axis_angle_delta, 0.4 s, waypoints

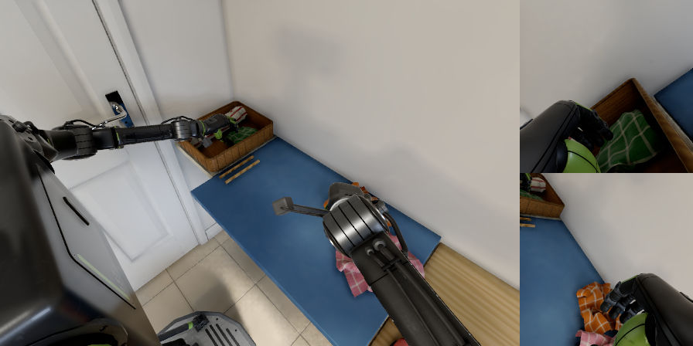R 470 -122 200, 13 8 -99, 85 50 15, 41, tips 15 19 124, 21 75 125, 4 75 125, -13 75 121, -28 78 109. L 596 438 48, 49 3 -87, -87 -4 -49, 38, tips 15 -21 125, 21 -73 125, 4 -73 125, -12 -74 122, -27 -76 110. Base. Camera 162 -265 669, 44 54 -72, 75 -66 -4

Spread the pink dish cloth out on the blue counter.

right position: 0.0 0.0 0.0; rotation: 0.98 -0.17 0.04 0.1; gripper: 4.1; thumb: 0.0 0.0 0.0; index: 0.0 0.0 0.0; middle: 0.0 0.0 -0.1; little: 0.0 -0.1 0.0
left position: -0.2 -0.9 9.2; rotation: -0.01 0.98 -0.19 14.7; gripper: 4.2; thumb: 0.0 0.2 0.0; index: 0.0 -0.2 0.0; middle: 0.0 -0.2 0.0; ring: 0.0 -0.2 0.0; little: 0.0 -0.2 0.0
base: 0.0 0.0 0.0
